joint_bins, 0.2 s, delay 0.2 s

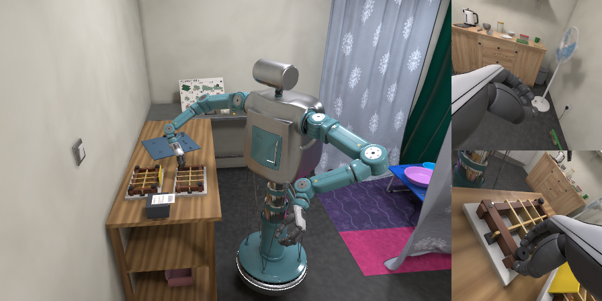R joints 21 77 -42 72 -53 67 73, 338 -496 65, 0 1 -100, 21 98 1, 30, tips 15 25 124, 24 70 125, 6 69 125. L joints 82 81 -108 122 0 -62 172, 505 423 222, 78 -25 -57, -31 -95 0, 13, tips 15 -33 124, 21 -61 125, 4 -61 125. Torso joints 370. Base. Camera 1190 925 1020, -58 -67 -47, -75 66 -1

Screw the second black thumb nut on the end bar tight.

130 127 128 127 126 131 123 80 128 128 128 128 128 128 128 128 128 128 128 128 128 128 128 128 34 128 128 128 128 128 128 128 128 128 128 128 128 128
